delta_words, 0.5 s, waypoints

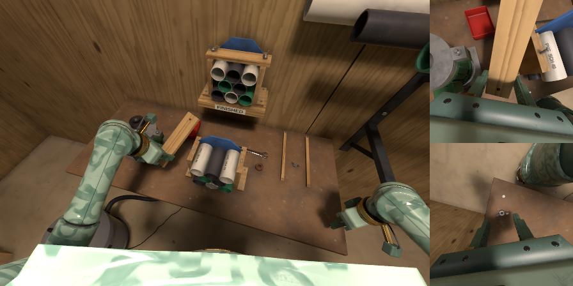R 407 602 122, 0 100 0, -97 0 -24, 50. L -176 517 336, 31 87 38, 73 4 -68, 55. Base. Head 3 54. Camera 664, 0 81 59, 100 0 0

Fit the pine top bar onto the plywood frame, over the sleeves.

R right 1 tipaway 0 L right 60 up 70 near 10 tipaway 4 cw 38 tipleft 18 close 10 B500500500 E501500
